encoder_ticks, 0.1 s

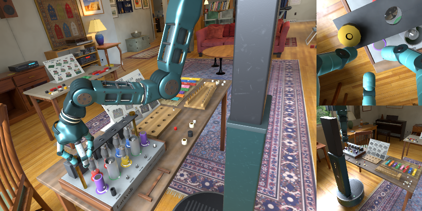R joints -58 15 94 -14 -71 -160, 339 362 213, 0 0 -100, -79 -61 0, 39, tips 0 -27 152, 24 14 153, -24 14 152. Torso joints 842. Base. Camera -170 627 627, 50 -74 -45, -86 -50 -12
1390,2215,3112,1890,1244,231,39,0,-27,152,24,14,153,-24,14,152,842,0,0,2048

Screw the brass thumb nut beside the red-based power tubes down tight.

1407,2257,3048,1900,1269,219,39,0,-28,152,24,14,153,-24,14,152,842,0,0,2048
